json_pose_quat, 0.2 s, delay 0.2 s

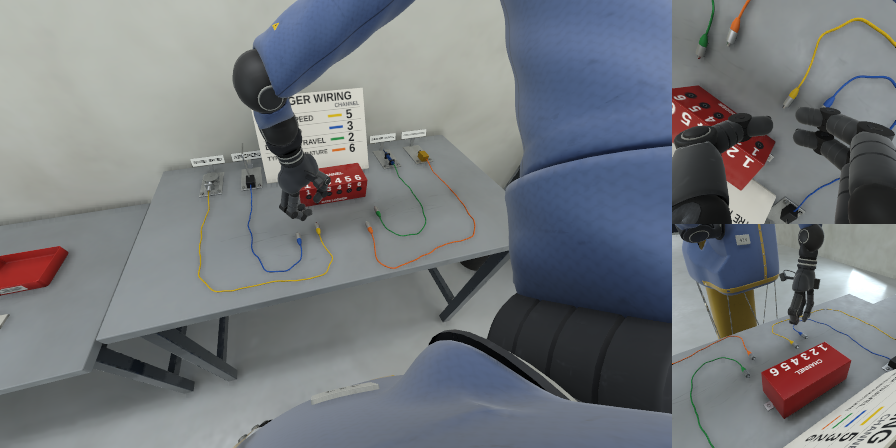R 619 -157 957, 6 -21 -98, -38 90 -22, 25, tips 0 -25 158, 15 23 160, -15 23 160. Camera 129 -34 1436, 62 -25 -74, -38 -93 0
{"arm": {"position": [0.619, -0.157, 0.957], "rotation": [0.011, -0.196, 0.975, -0.108], "gripper": 0.025, "thumb": [0.000, -0.025, 0.158], "index": [0.015, 0.023, 0.160], "middle": [-0.015, 0.023, 0.160]}}

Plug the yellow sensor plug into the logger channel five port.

{"arm": {"position": [0.616, -0.161, 0.933], "rotation": [0.012, -0.063, 0.996, -0.054], "thumb": [0.000, -0.024, 0.159]}}
